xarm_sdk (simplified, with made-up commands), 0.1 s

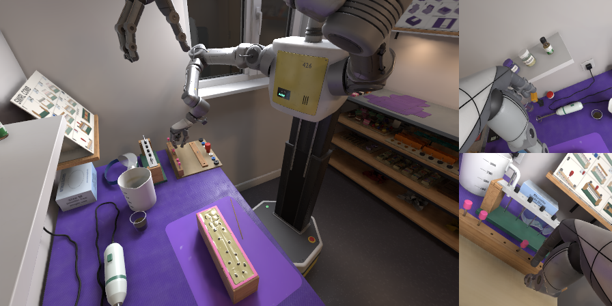R 468 -418 71, 16 -5 -99, 94 -29 17, 6, tips 16 35 134, 17 66 136, 7 48 80, -11 43 71. L 675 -6 606, 0 0 -100, -100 0 0, 104, tips 9 10 133, 25 -112 135, 6 -113 135, -11 -113 131. Base. Camera 893 461 687, -54 -61 -58, -74 67 -1
right.set_servo_cartesian([467.9, -418.1, 71.0, 170.4, 0.1, 73.1])
right.set_gripper_position(48)
right.move_thumb(16.0, 34.9, 134.0)
right.move_index(16.8, 66.4, 135.8)
right.move_middle(6.7, 47.5, 79.7)
right.move_ring(-10.6, 43.5, 71.2)
left.set_servo_cartesian([675.3, -5.9, 606.3, 179.8, 0.1, -90.0])
left.set_gripper_position(850)
left.move_thumb(8.8, 9.9, 133.1)
left.move_index(24.9, -112.5, 134.8)
left.move_middle(6.5, -112.6, 135.3)
left.move_ring(-11.3, -113.2, 131.3)
base.move(0.0, 0.0, 0.0)

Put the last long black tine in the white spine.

right.set_servo_cartesian([467.3, -417.4, 49.7, 169.9, 0.0, 73.4])
right.set_gripper_position(44)
right.move_thumb(16.1, 34.2, 134.0)
right.move_index(17.1, 65.4, 135.8)
right.move_middle(6.7, 47.6, 79.3)
right.move_ring(-10.6, 43.9, 71.2)
left.set_servo_cartesian([675.1, -6.1, 606.0, 179.9, 0.1, -90.0])
base.move(0.0, -0.1, 0.0)
